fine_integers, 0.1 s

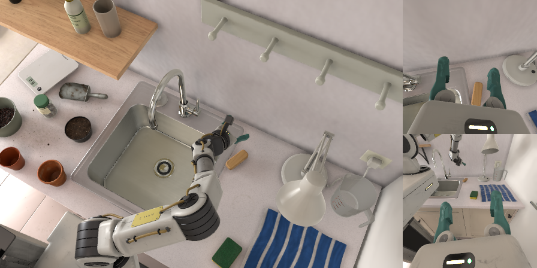R 347 -79 1218, -7 100 -7, 97 8 22, 72. L 193 713 1122, 20 86 -47, 92 -32 -20, 72. Camera 380 173 2261, -22 37 -90, 88 48 -2
34720,-7858,121830,-10839,-14549,-12822,7200,19330,71316,112223,-18737,-11686,-9294,7200

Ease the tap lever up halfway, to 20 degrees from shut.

34730,-7855,121821,-10824,-14550,-12833,7200,12835,74463,112839,-15298,-15343,-7087,7200
